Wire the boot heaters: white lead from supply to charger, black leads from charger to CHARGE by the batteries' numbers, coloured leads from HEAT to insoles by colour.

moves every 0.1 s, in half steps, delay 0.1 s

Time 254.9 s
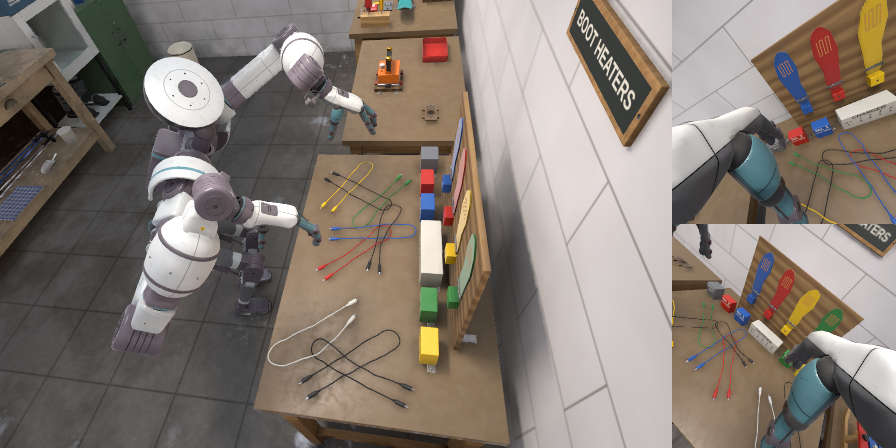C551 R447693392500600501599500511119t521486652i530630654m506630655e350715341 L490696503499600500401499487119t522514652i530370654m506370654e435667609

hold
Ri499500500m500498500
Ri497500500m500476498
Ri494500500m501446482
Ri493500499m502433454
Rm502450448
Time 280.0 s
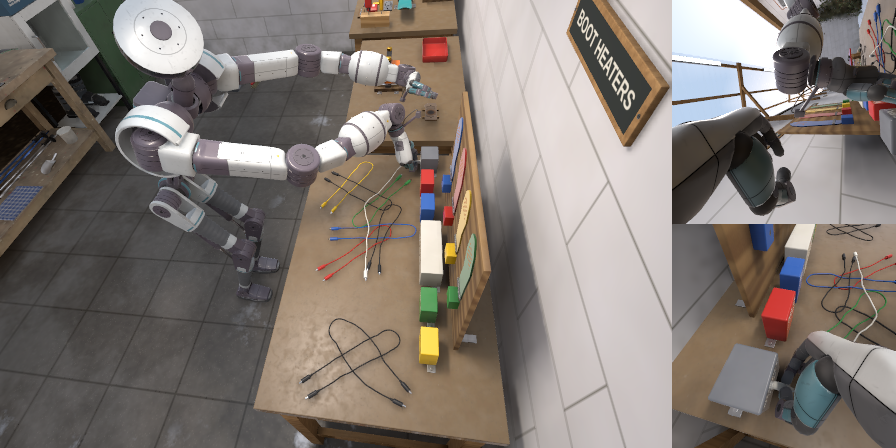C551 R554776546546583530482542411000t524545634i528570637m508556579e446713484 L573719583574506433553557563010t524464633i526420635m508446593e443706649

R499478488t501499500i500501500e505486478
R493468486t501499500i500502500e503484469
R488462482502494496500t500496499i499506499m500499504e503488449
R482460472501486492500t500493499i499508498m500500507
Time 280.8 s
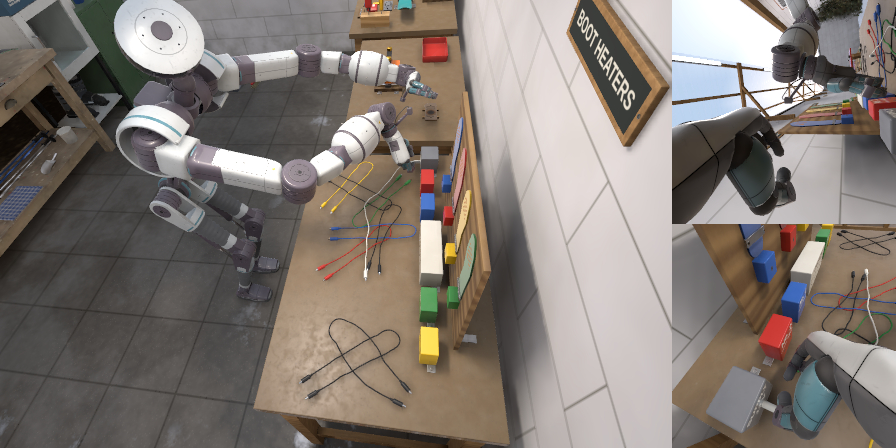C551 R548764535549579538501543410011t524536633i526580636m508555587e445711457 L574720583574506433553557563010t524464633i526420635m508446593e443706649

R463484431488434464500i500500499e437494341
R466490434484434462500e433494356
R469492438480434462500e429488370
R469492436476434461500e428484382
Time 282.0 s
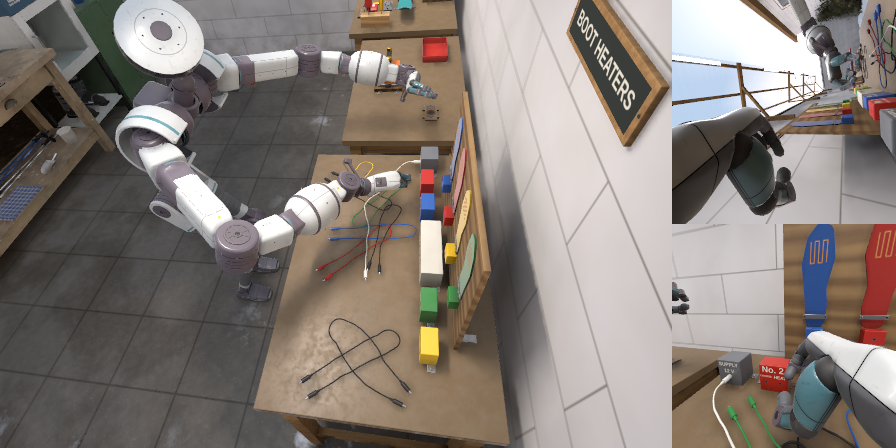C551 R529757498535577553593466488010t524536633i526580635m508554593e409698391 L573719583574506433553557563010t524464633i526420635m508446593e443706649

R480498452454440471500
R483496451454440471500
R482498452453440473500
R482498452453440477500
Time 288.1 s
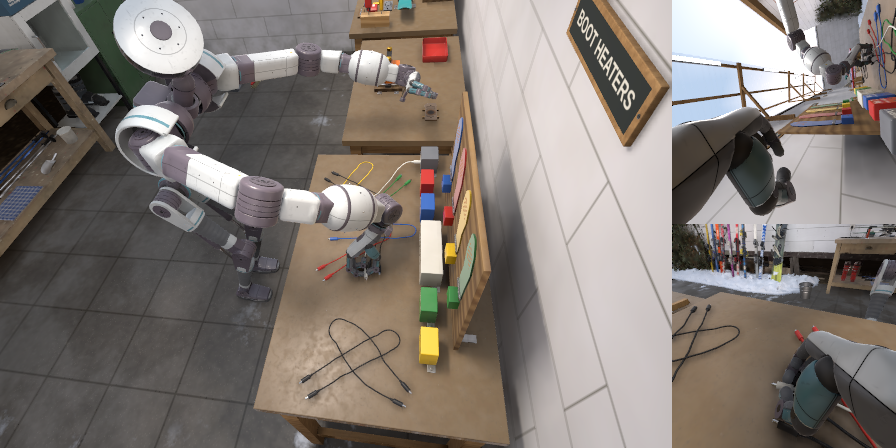C551 R496783415516585450401517497000t524545632i527571635m509554589e430676411 L573719583574506433553557563010t524464633i526420635m508446593e443704649

R504466506t501508497i501492496m500500496
R505456513t501504499i501495498m500500496
R504456515m500500496
R505464513m500500496
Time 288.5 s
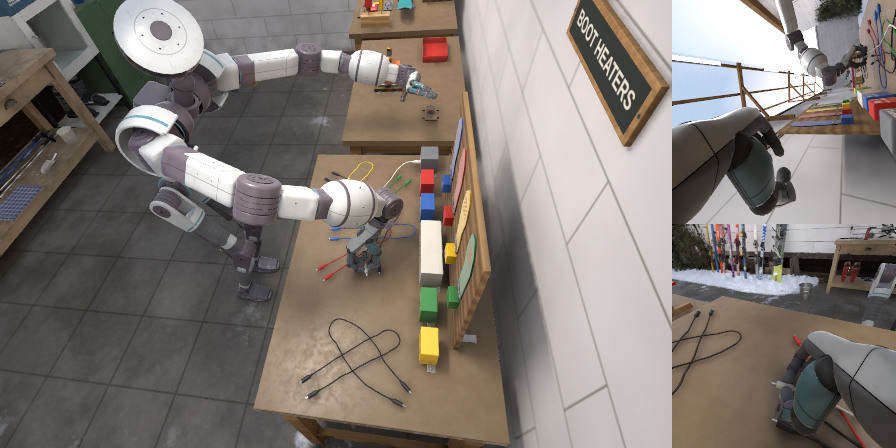C551 R497776417516585450402517497000t524545633i527571635m509554584e429673411 L573719583574506433553557563010t524464633i526420635m508446593e443704649

R504478506m500500496
hold
Rm500501498
hold
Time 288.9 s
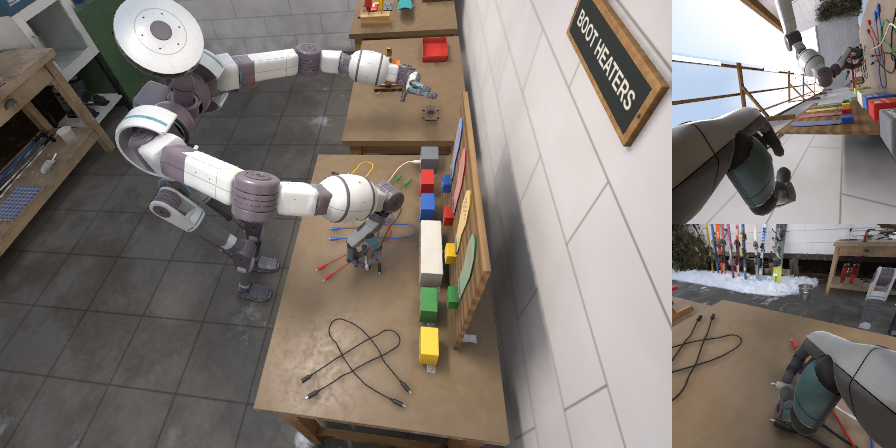C551 R497772418516585450402517497000t524545633i527571635m509554580e429670411 L573720583574506433553557563010t524464633i526420635m508446593e443704649

hold
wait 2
R505482513 L497500477
R513460530500498500500 L494500449
R524432554501488498500t501505498i501494497m500501499 L488500414
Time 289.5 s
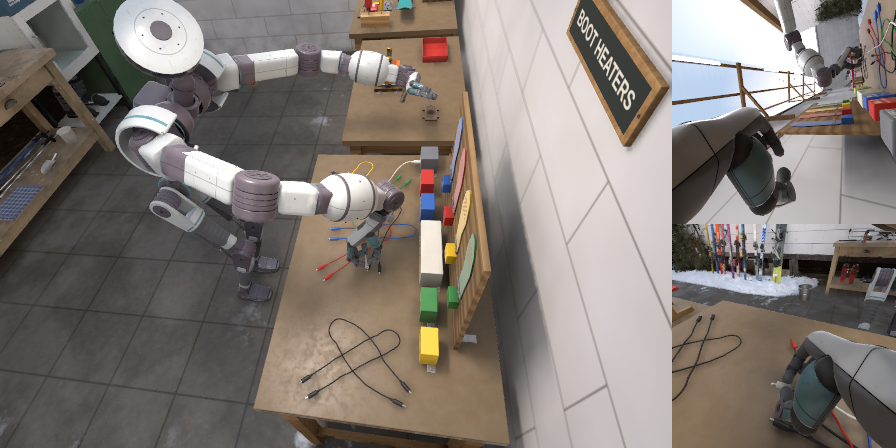C551 R498770420516585450402517497000t524545633i527571635m509555579e429670411 L573720580574506433553557563010t524464633i526420635m508446593e443705649

R531422568502472495500t501504498i501495497e509444524 L484500392
R534428572506452492500 L481500375
R531446562508436488500 L479498375
R527470547509426489500t501506498i501494497 L479500375
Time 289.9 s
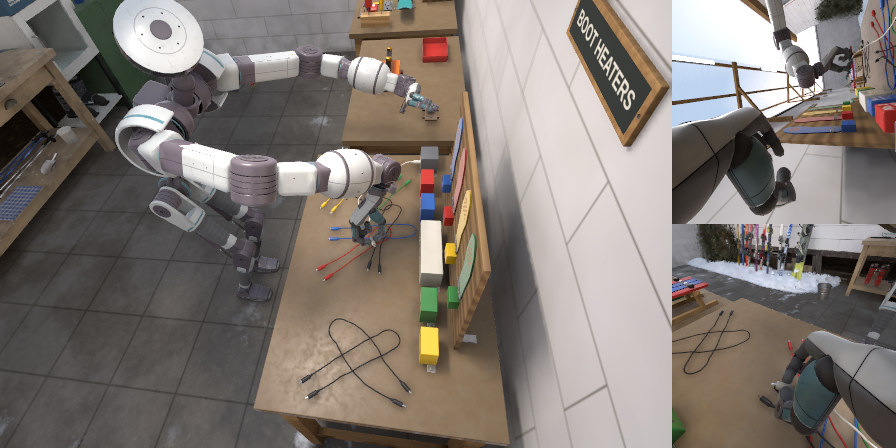C551 R504756433531585458406522474000t524544633i527571635m509556578e430659415 L571720558574507433553557563010t524464633i526420635m508446593e444706646

R529482539512424488500t501507497i501493496 L482498374498500499500e517512466
R528496535515422491500t501508496i501491495e460500447 L484500374
R532504532515422491500t501509496e453514438 L482502374
R538518528516422494500t501511495i502489494 L484498374
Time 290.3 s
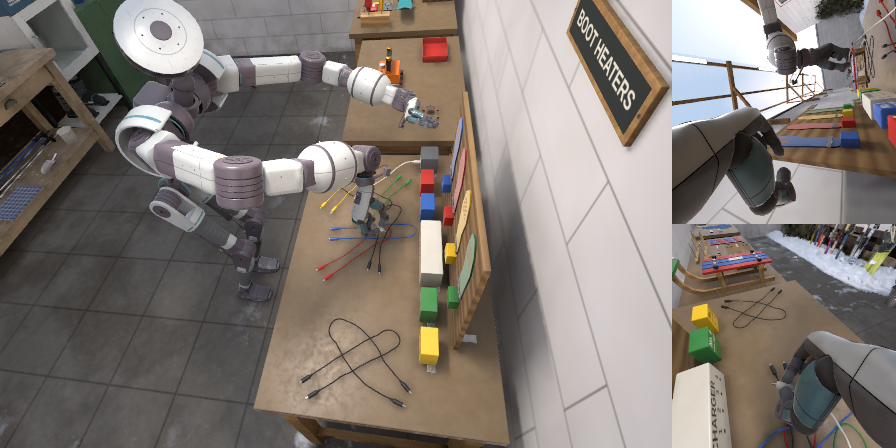C551 R511752443552584489434532431000t524545633i527571635m509556578e424654408 L567719532574506433553558562010t524464633i526420635m508446593e447709640

R548530526518426495500 L482498374
R561556525515438496500t502512495i503488494 L483500376
R574576520512456497500 L484502379
R575590514507476499500e535554529 L487502387e520510435
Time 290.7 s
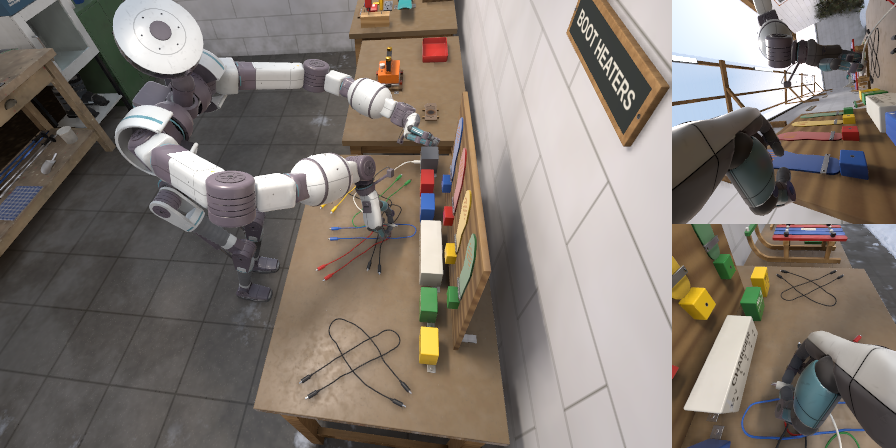C551 R522760450552582522473541413000t524545633i528571636m509556578e419659400 L564719506574506433553558563010t524464633i526420635m508446593e451713628

R566586503 L488500400
R547566499 L490496430
R526542496 L491498457
R512518497 L495498482m500500499
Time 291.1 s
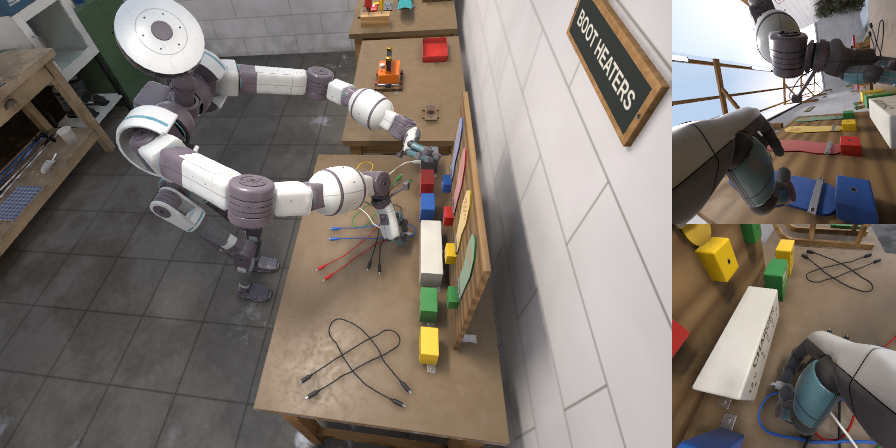C551 R534775452550582528480543412000t524545633i530571636m509556578e426670407 L562720488574507433552558563010t524464633i526420635m508446593e454715616

Rt502509495i500489493
Rt501506497i499493495 L500500500
Rt501504498i499494496
hold
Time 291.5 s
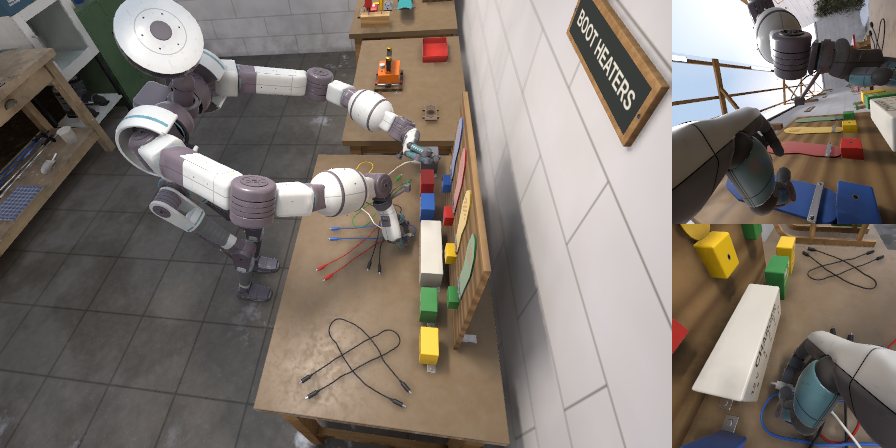C551 R535776452551581528479543412000t524545633i528571635m509556578e427672408 L561719486574506433552558563010t524464633i526420635m508446593e455716614

hold
R499500497i501494497
hold
hold
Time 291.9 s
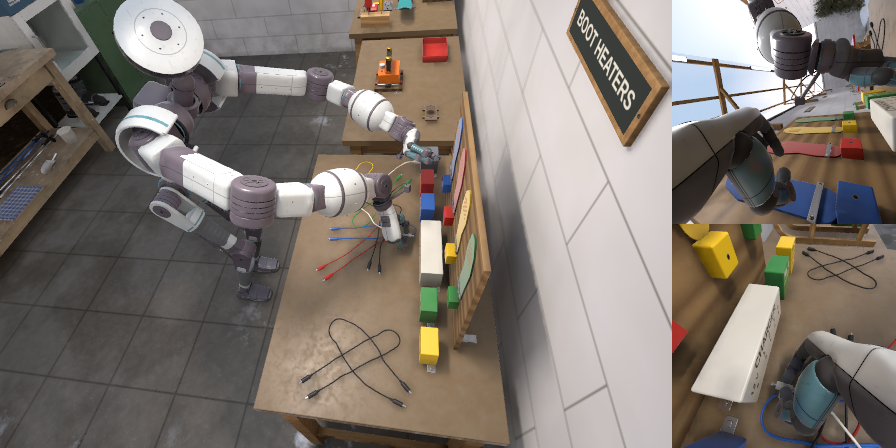C551 R535776451551581527479543412000t524545633i527571635m509556578e427672408 L561719486573506432553558563010t524464633i526420635m508446593e455716614

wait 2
R502500501500498500500
R509496504500492504500
R516494509500488509500
R521496507501490507500
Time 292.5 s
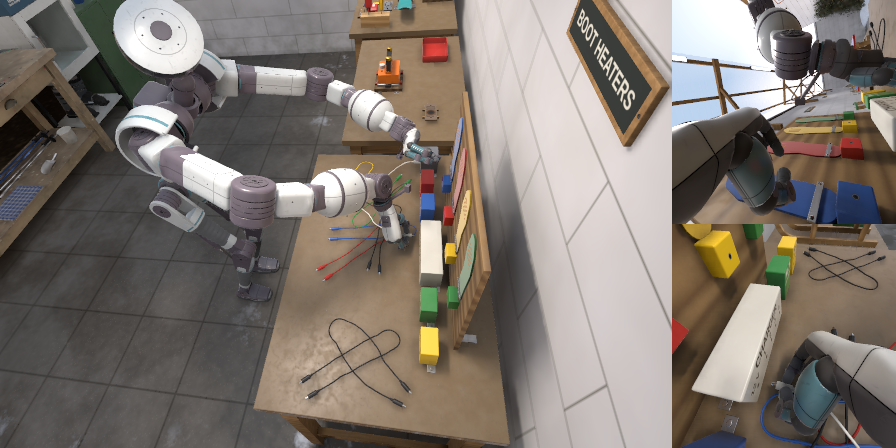C551 R536776451550582529481542411000t524545633i527571635m509556578e427672408 L561719486574506432553558563010t524464633i526420635m508446593e455716614

R518500504
R516500498
R514498498500500500500
R512500497
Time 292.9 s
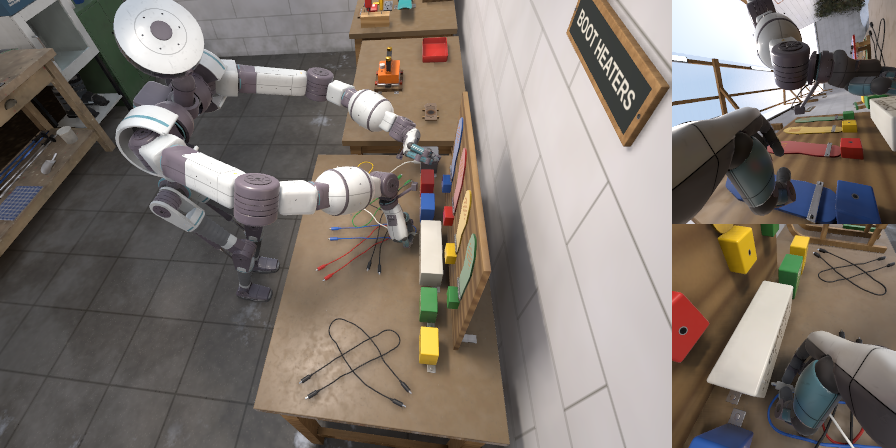C551 R539776452546583531483542411000t524545633i527571635m509556578e429673410 L562719486574506433552558563010t524464633i526420635m508446593e455716614

R511500500
R507500499
hold
Rt501506498i501493496
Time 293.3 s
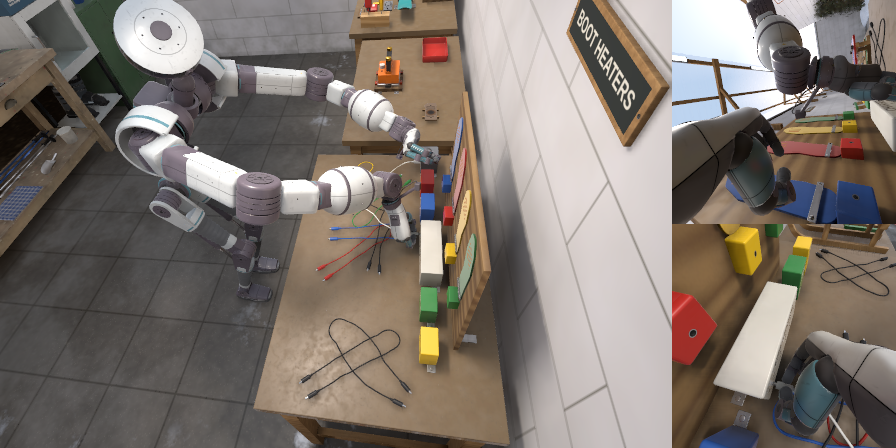C551 R541776452546583531483542411000t524545633i527571635m509556578e430673412 L561719486574506433553558563010t524464633i526420635m508446593e455716614

Rt502507497i502492495
Rt502508497i502491495
Rt502510496i502489494
Rt503514494i503486492m500499501
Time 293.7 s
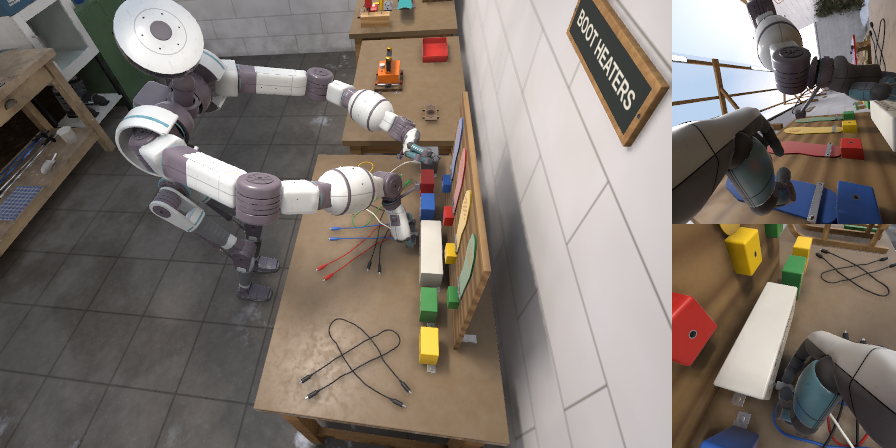C551 R541776452546583531483542411000t524545633i528571635m509556578e430673412 L561719486574506432553558563010t524464633i526420635m508446593e455716614

R506500501t504522488i505479485
R509500500t504523487i504477484
R513500499t505526484i503474480
R513502499i505474481
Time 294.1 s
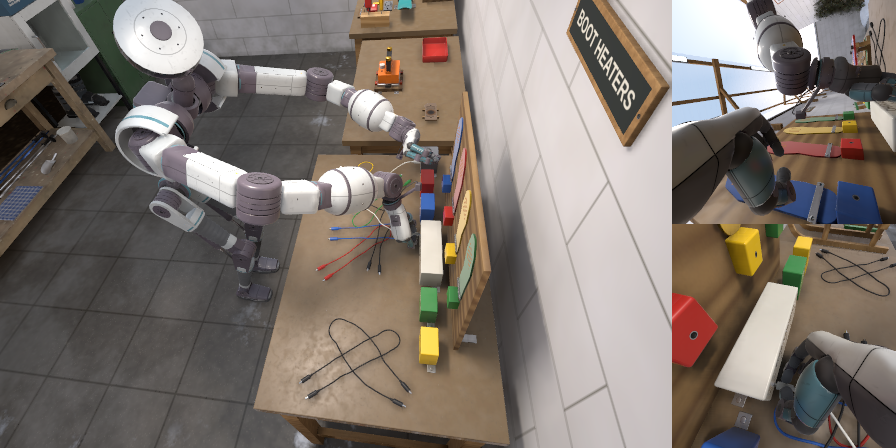C551 R542776452546583531483542411000t523545633i528571636m509555579e430673412 L561719486573506432553558563010t524464633i526420635m508446593e455716614

R516502498m500501499
R517502497
hold
hold
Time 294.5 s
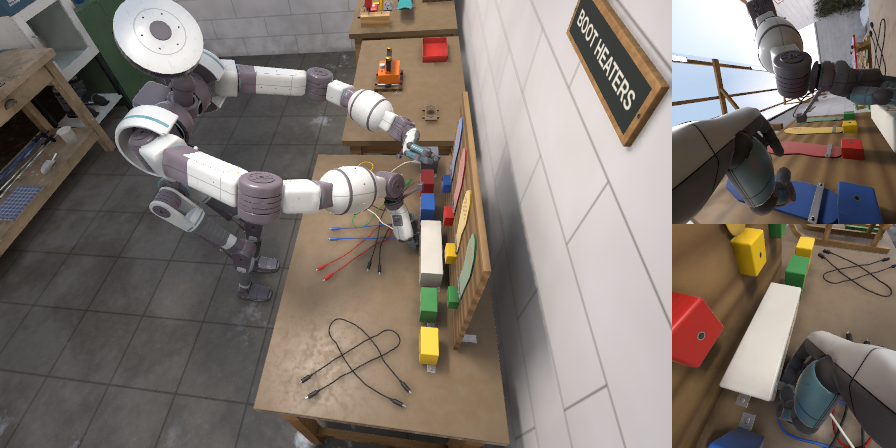C551 R543776452546583531483542411000t523546633i527571636m509556579e431674413 L561719486574506433553558563010t524464633i526420635m508446593e455716614

hold
R504500500
R498500499
R497502501
hold
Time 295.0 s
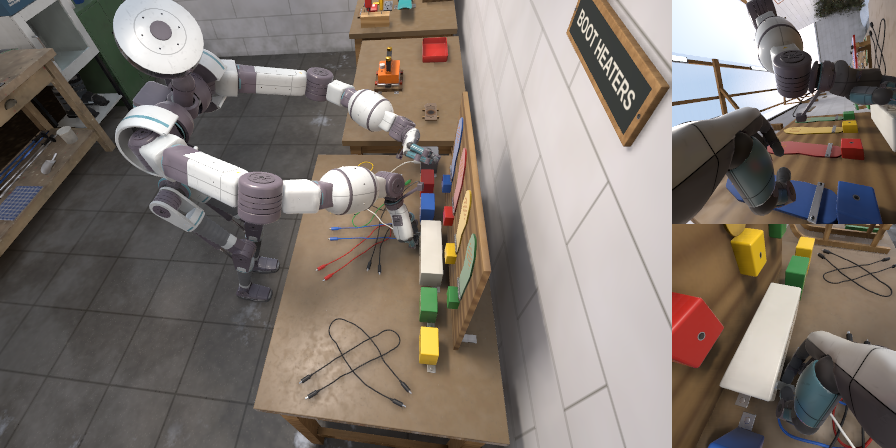C551 R543776452546583531483542411000t523546633i527571636m509556578e431674413 L561719486574506433553558563010t524464633i526420635m508446593e455716614

hold
R503500499t505519490i504480487
R505500498t501507497i501493496
R503494497t500499500i500501500
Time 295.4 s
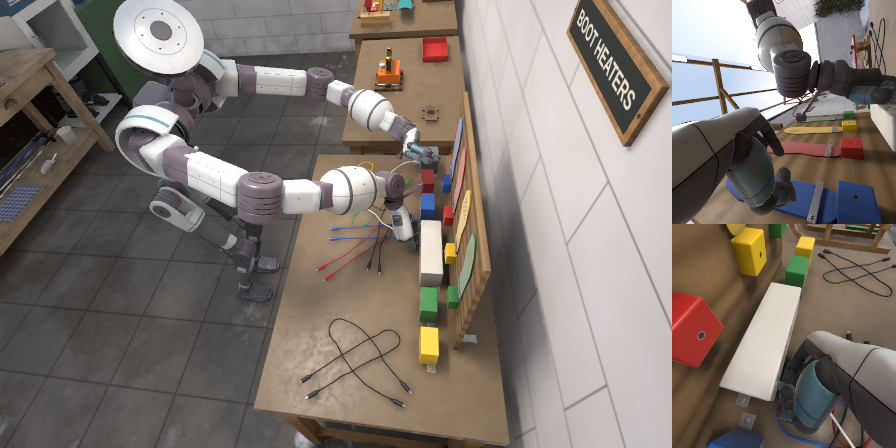C551 R543776452546583531483542411000t523546633i527571636m509556578e431674413 L561719486574506432553558563010t524464633i526420635m508446593e455716614

R501488494e500484500
R499476488t500499500i500501500e494478493
R496464485t500499500i500501500
R490454483503500499500t501497500i500504500m500499503
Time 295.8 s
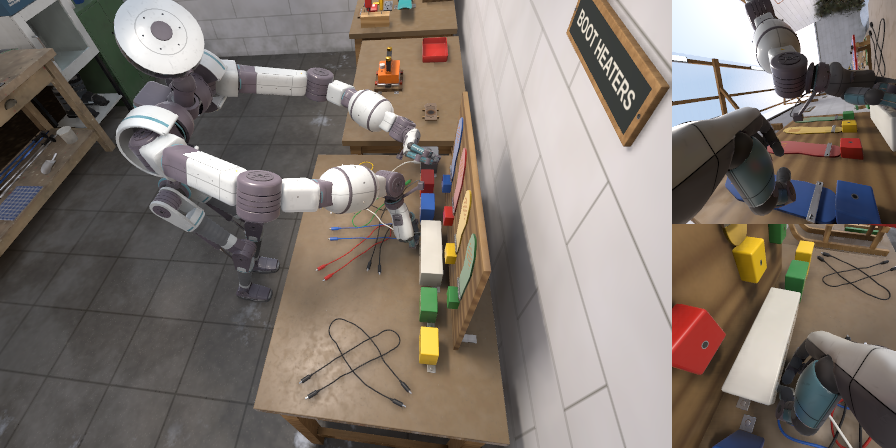C551 R543773450546583531483542411000t523544633i527572636m509556578e430672412 L562719486574506433552558563010t524464633i526420635m508446593e455716614

R487446481505500498500t501493500i499507499m500498508 L500500500
R482432472517512497500t501493500i499507499m500498509
R481420465530526496500m500499509
R485424465544538500500m500500507 L500500500
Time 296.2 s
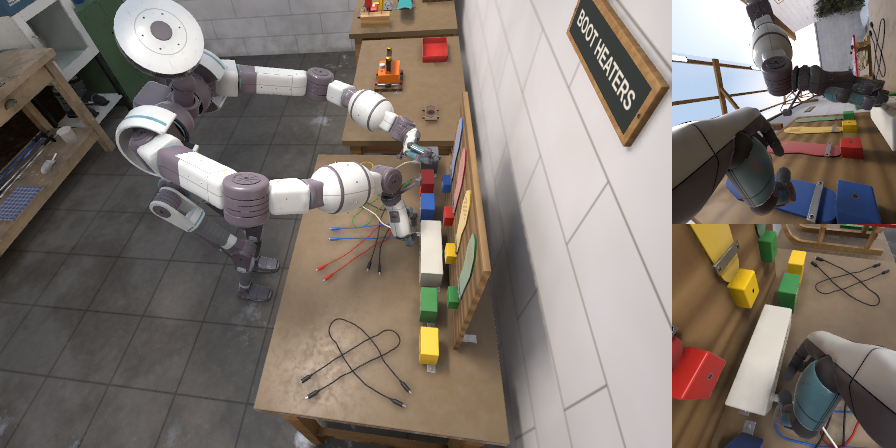C551 R541760446549580535480549415008t524538633i526579635m509554586e425667405 L562719486573506432553558563010t524464633i526420635m508446593e455716614

R487442470553546504500 L496500500
R494454473557550506500e460514458 L478502501500504500500
R495460476558550506500m500500501e464516462 L453504501499508502500
R498462479559548509500e466518467 L421510491498514505500
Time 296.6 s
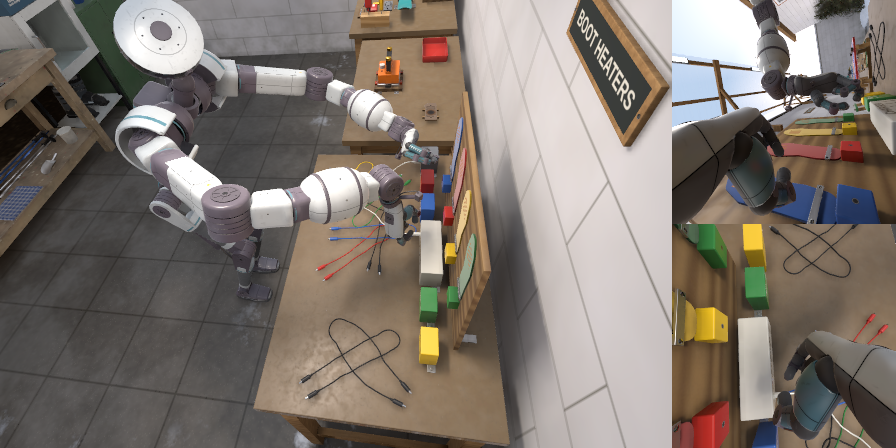C551 R539747440561566543456574449010t524537633i526580635m509554592e415667395 L559720486572506431554558562010t524464633i526420635m508446593e454716616

R496464480561546512500 L400520479498516514500
R498464479562544512500 L400526464501512533500
R498470479563544515500 L416532454502504554500
R501470478563542517500 L433534448504498565500
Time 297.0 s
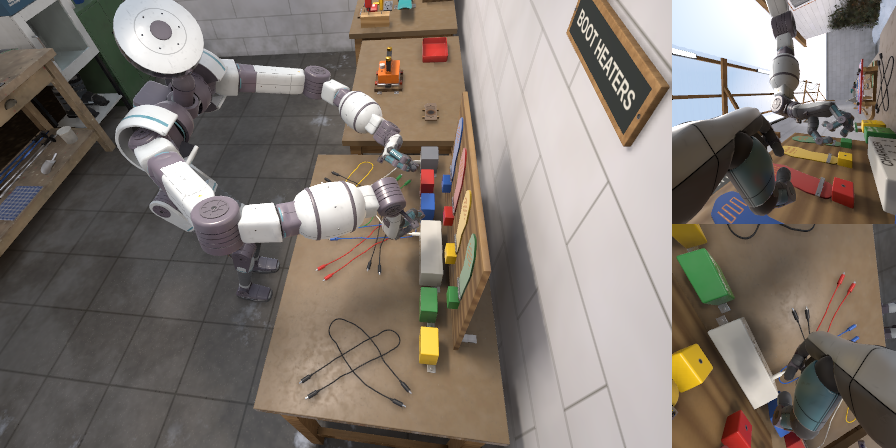C551 R538739436571552547441581499010t524537633i526580635m509554592e409671389 L540724481565517426548566557010t524464633i526420635m508446593e451718623

R501470478564540518500 L448534450505494568500
R502472481566538519500 L459530453504490570500
R504470482566536519500 L464528453504486570500
R504470480566532519500 L466530454502482569500
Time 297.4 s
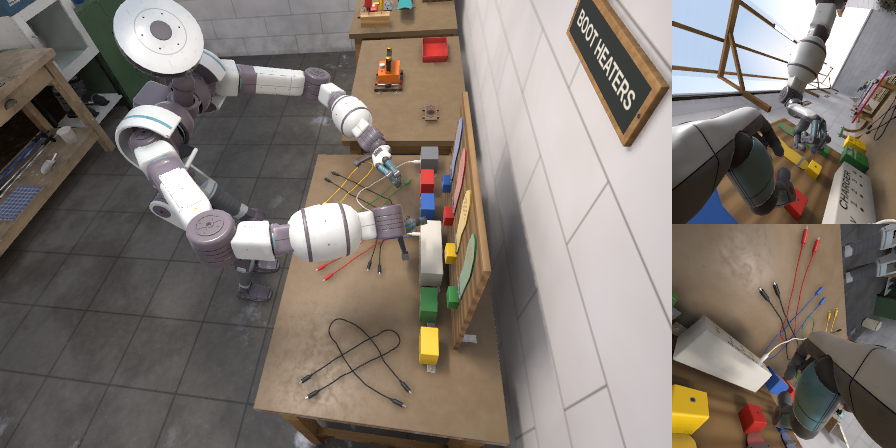C551 R539732432578541547438561549010t524537633i526580635m509554592e404679385 L529733470552548430508579560010t524464633i526420635m508446593e450720623

R504470480568530519500e484544491 L470530454502480569500
R507472479570528520500e491546496 L475532454503478567500e470600434
R509470480572524521500e494548499 L476530454503474567500e466602419
R512472479572520519500 L476536454503470567500e464594409
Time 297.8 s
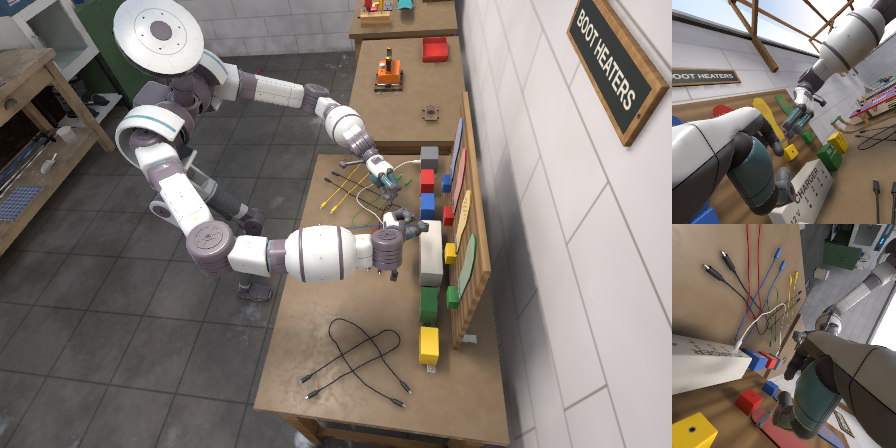C551 R540725428583531547446521581010t524537633i526580635m509554592e401687383 L522740461532570437462571559010t524464633i526420635m508446593e447733614

R512472477572518519500 L481532454503466563500e470572406
R517470477573516517500 L482534452504464561500e476554402
R522470475574514516500 L482538452504462561500e481540400
R534468473566514510500 L483540451506460560500e485526397
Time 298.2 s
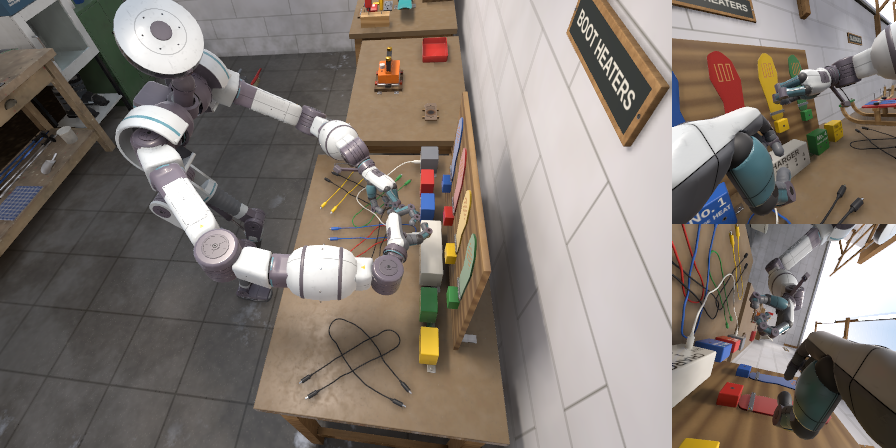C551 R543718423585518550456470585010t524537633i526580635m509554592e401697384 L516748452510581442423542547010t524464633i526420635m508446593e441748596

R545470474552512506500 L482544446509458559500e486516393
R543478482532510501500 L482548442510456555500e489504388
R535492491515508500500 L481556439512456551500e487498387
R521498496 L483564440513466539500e499482410
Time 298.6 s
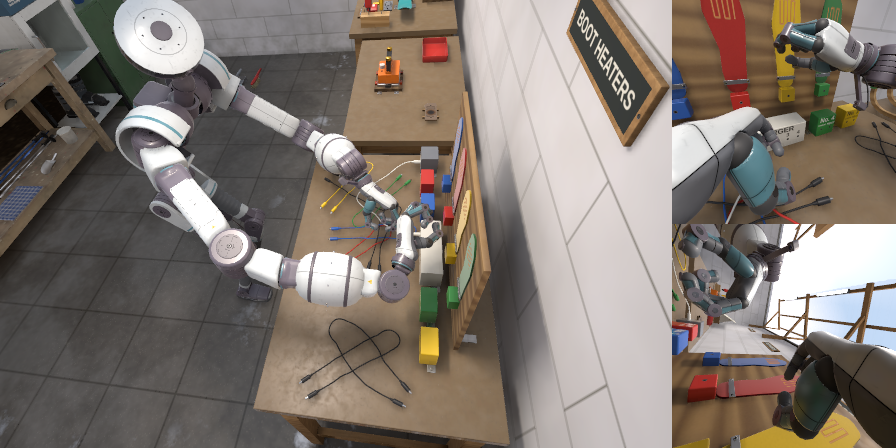C551 R551712419587507548464444574010t524537633i526580635m509554592e407705390 L511758441490584446403503522010t524464633i526420635m508446593e439752575

L485570441513478525500e518460445
L494558460510488513500e528454477
L498538479506494507500e525462494
L501520494e514480502
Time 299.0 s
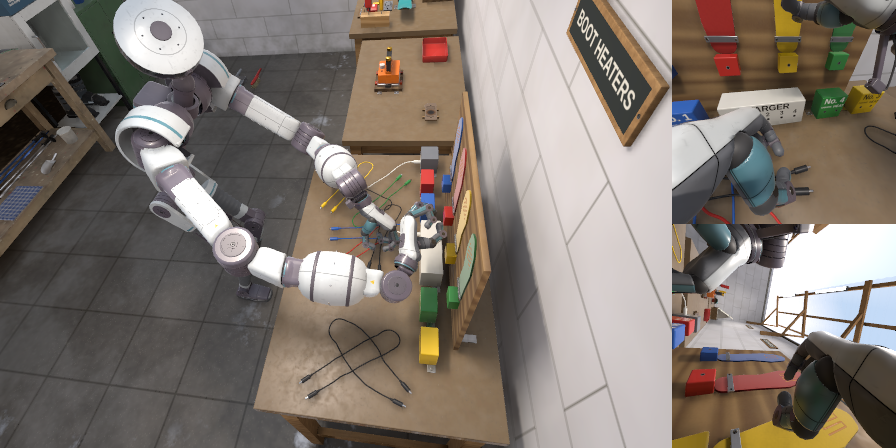C551 R553712418588506547465443574010t524537633i526580635m509554592e409706392 L508770431483585450401485508010t524464633i526420635m508446593e441746562

hold
hold
hold
L499504493e503494497
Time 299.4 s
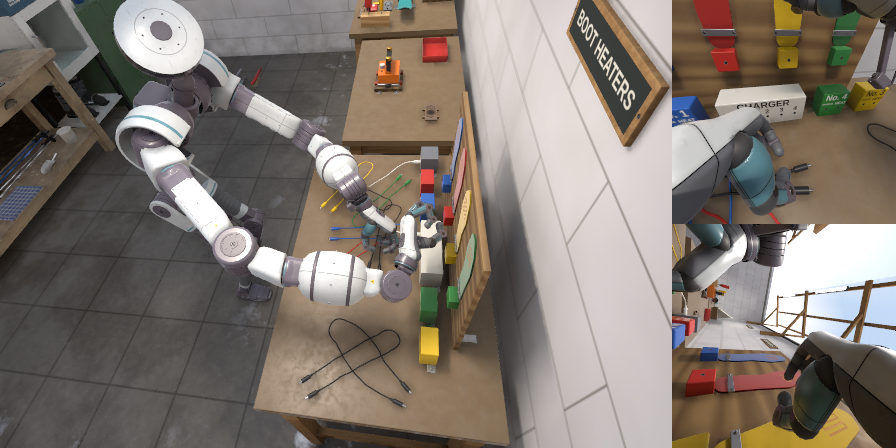C551 R553712418588506547465443574010t524537633i526580635m509554592e409706392 L508772431483585451402484507010t524464633i526420635m508446593e443744562

L498510484e508486492
L496518474e512476488
L496524470e514472484
L496530470500498500500e514472484
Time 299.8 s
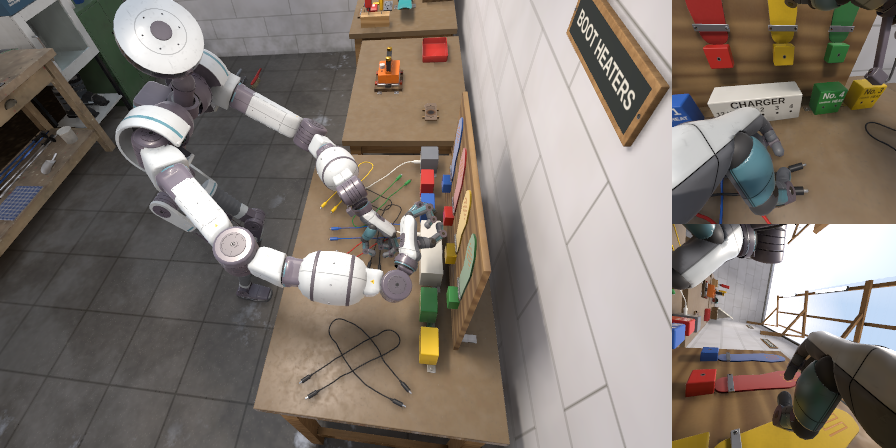C551 R553712418588506547465443574010t524537633i526580635m509554592e409706392 L508774427483585451402484507010t524464633i526420635m508446593e444741561

L495536476e513474486
L498536484e512476492
L500534491e512476499
L499526497e513480501
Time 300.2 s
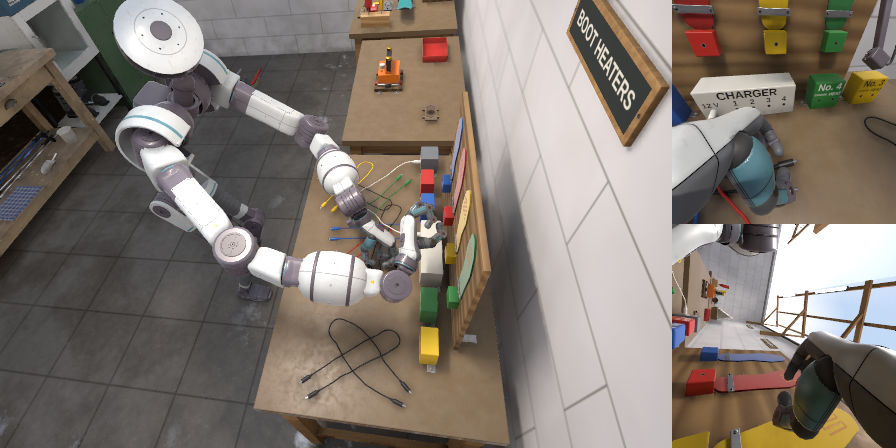C551 R553712418588506547465443574010t524537633i526580635m509554592e409706392 L508781422483586451401484506010t524464633i526420635m508446593e446736558

L500516500e510486502
hold
hold
hold
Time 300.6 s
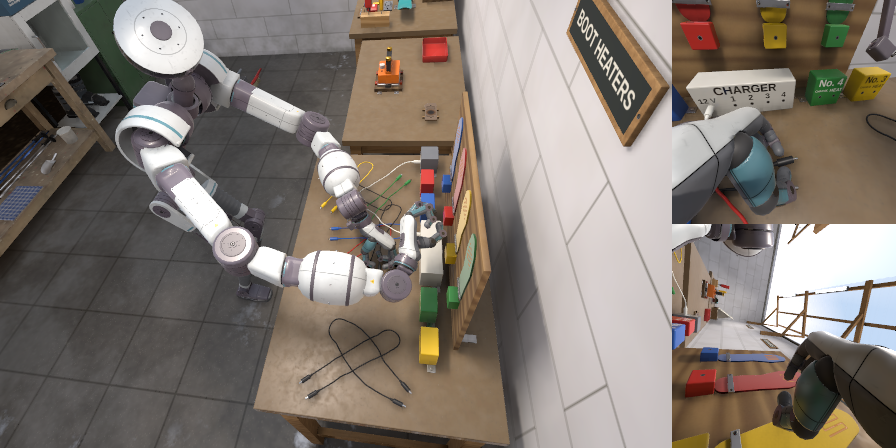C551 R552712419588506547465443574010t524537633i526580635m509554592e409706392 L507784422483585451401484506010t525463633i526420635m508446593e448732559

Lt499499500i500501500
Lt499496500i500505500
L500506500
L500506500i501505500
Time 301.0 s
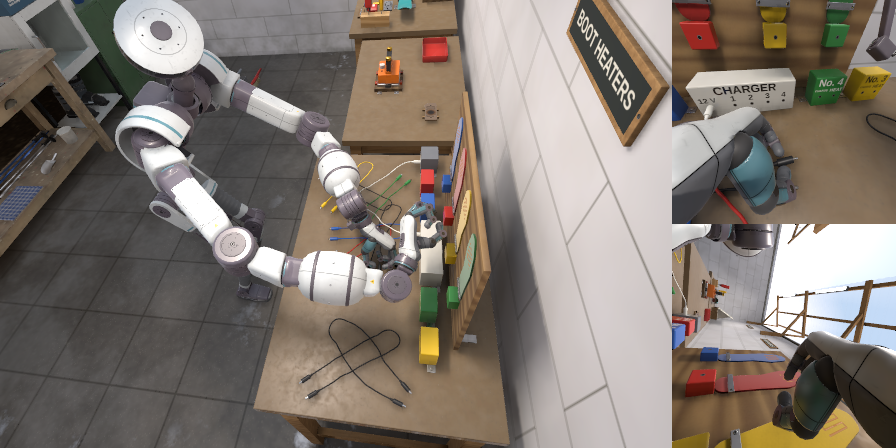C551 R552712418588506547465443574010t524537633i526580635m509554592e409706392 L507784422483585451402484506007t525461633i526423635m508446593e448732559

Lt499498501i501505500
Li501505500
Lt498498500i500505500
Lt498496500i500505500
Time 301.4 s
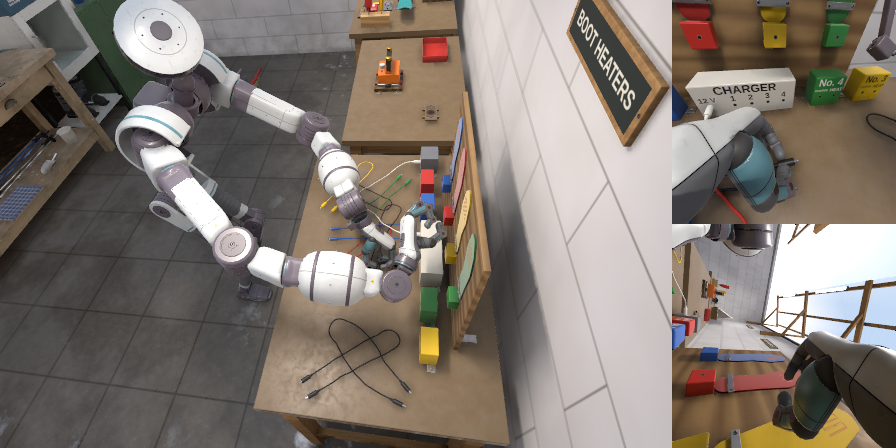C551 R552712418588506547465443574010t524537633i526580635m509554592e409706392 L507784422483585451402484506001t526459633i527429635m508446593e448732559

Li500505500
Lt499499500i500502499
Lt500495497i501506496m500500498
Lt500490494i502510493m500501496
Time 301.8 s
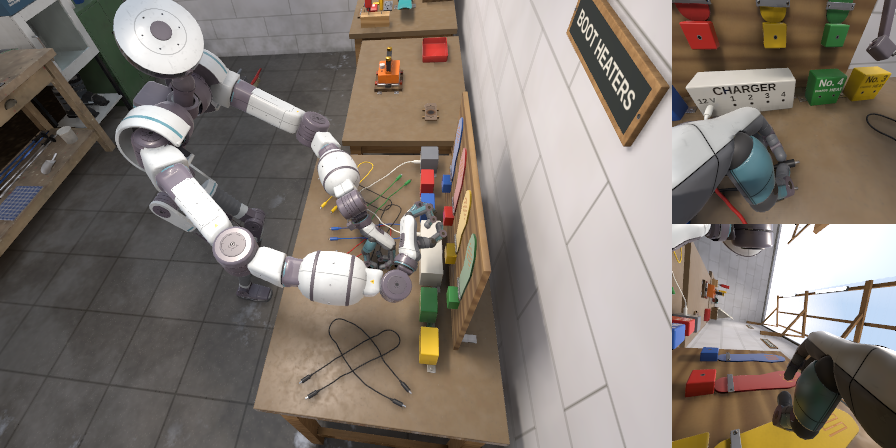C551 R552712418588506547465443574010t524537633i526580635m509554592e409706392 L507784422483585451401484506000t525458634i527431636m508446592e448732558

L500504500t500488494i502511493
L500494500t501487494i503513493m500500496e505490502
L500484500m500500496e513476506
L500468500500502500500t500488495i502511494m500500496e520462509
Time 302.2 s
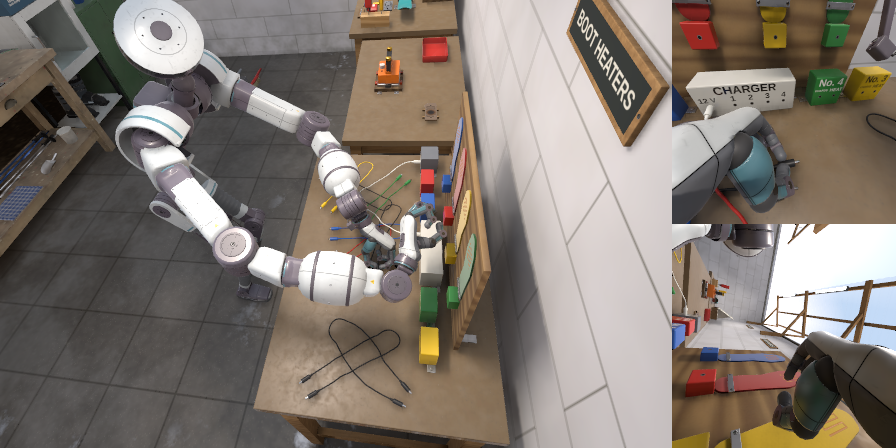C551 R553712418588506547465443574010t524537633i526580635m509554592e409706392 L507783422483585451401484506000t525457633i529431636m508446588e449732559

L500458500t500493497i499508496m500500496e519464506
L500454500i499507496m500500496e514472504
L498462499t501494498i500506496m501500496e508482501
L500476500m501500497
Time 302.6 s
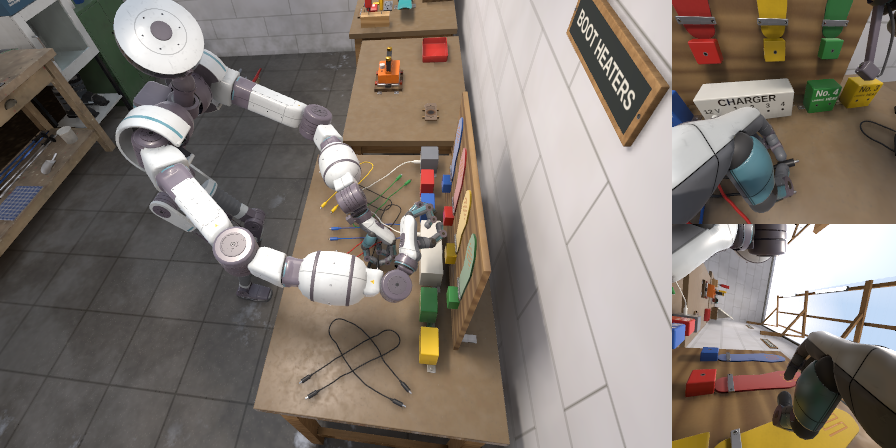C551 R553712418588506547465443574010t524537633i526580635m509554592e409706392 L507775422483585451402484507000t524457633i527431636m508446583e452725560

Lm500499497
hold
hold
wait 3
L499502502
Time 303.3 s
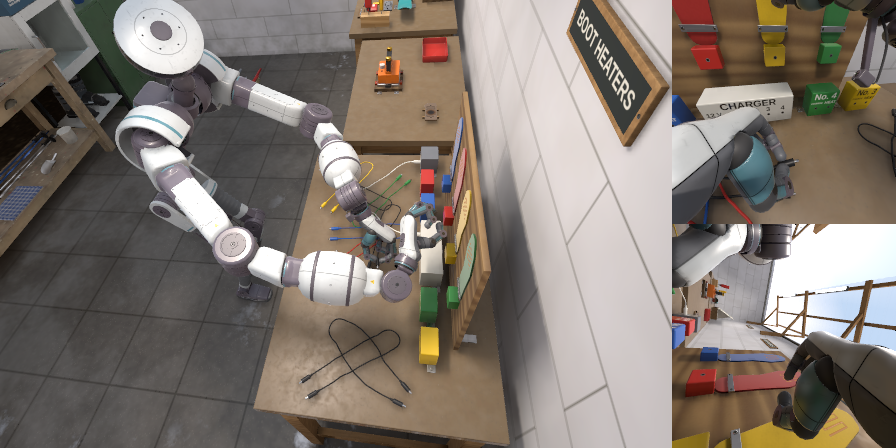C551 R553712418588506547465443574010t524537633i526580635m509554592e409706392 L507773422483585451402484507000t524457634i527431636m509445579e453724560

hold
hold
hold
R500502504 L499474502
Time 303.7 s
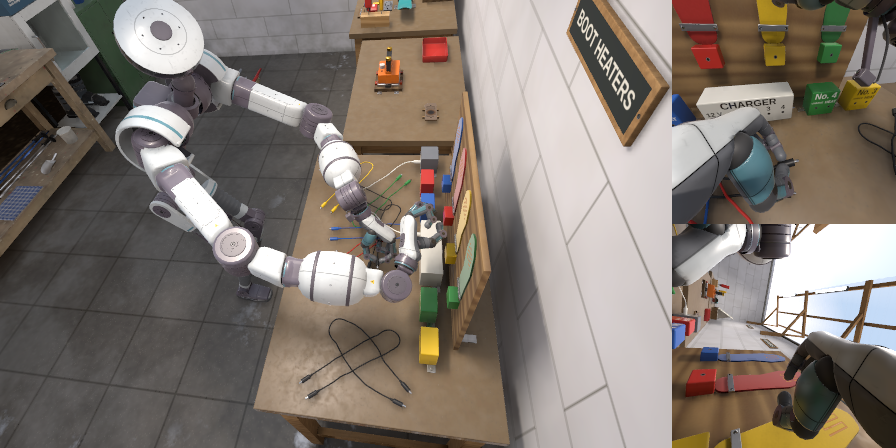C551 R553712418588506547465443574010t524537633i526580635m509554592e409706392 L507773422483585451402484507000t524457634i527431636m509445579e453724560

R501504512 L500446504500498500500
R502506521 L504410521500492500500t502493497i502507496m500499499e521458522
R503508528 L506394540501482503500t502494497i501506496e524450530
R503508532 L513392560501464507500i502507496e523452532
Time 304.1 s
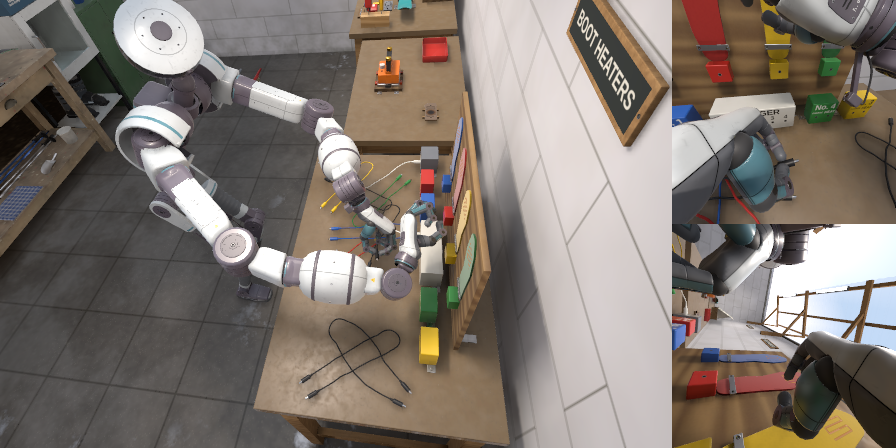C551 R553713421588506547465443574010t524537633i526580635m509554592e408706392 L508761425485585450401484503000t524457634i527431636m509445579e455720562

R503508532 L511412573503446512500t501492496i501508495e515464524
R504510530 L514438581502432514500t501491496i502509495e510478517
R504508530 L515456579501426513500t501490495i501510494e506486507
R504510530 L519476581498424514500t501488495i502511494e502498501
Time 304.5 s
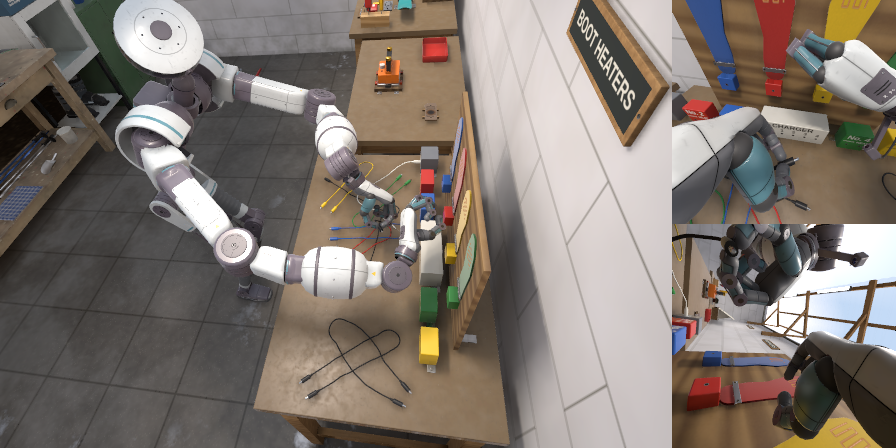C551 R554715428588506547465443574010t524537633i526580635m509554592e408708393 L510744440498585447409476465000t525457633i527431636m509444578e458713568

R504508530500502500500 L521488581498422514500t502487494i503512493e499504497
R504508530 L522500582496422514500e495512496
R503508532 L525510581494424513500e494518495
R504508530 L529522583492424512500i500513492e491528500
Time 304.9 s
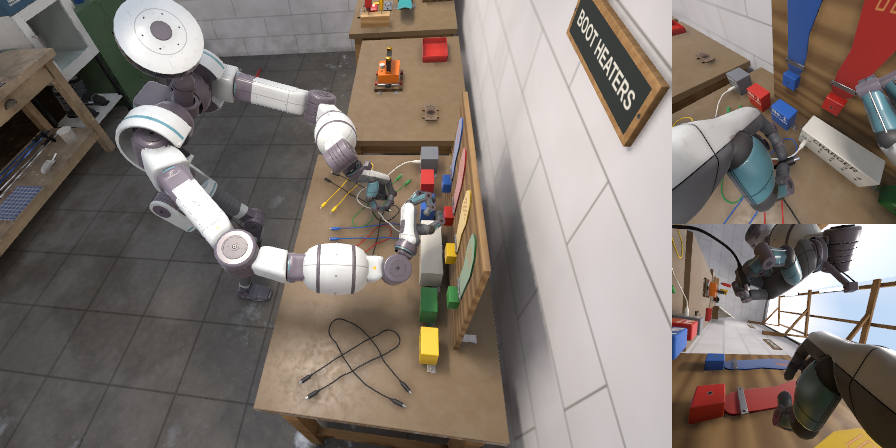C551 R555717434589506546466443575010t524537633i526580635m509554592e408709393 L515742456519583448442467426000t525456633i530431636m509444578e458714570

R504510530 L533536587493426510500e489534504
R504510530 L542554589494434508500e488540512
R504506530 L549570586493446506500e487542520
R504508530 L554590576497466503500e485542528
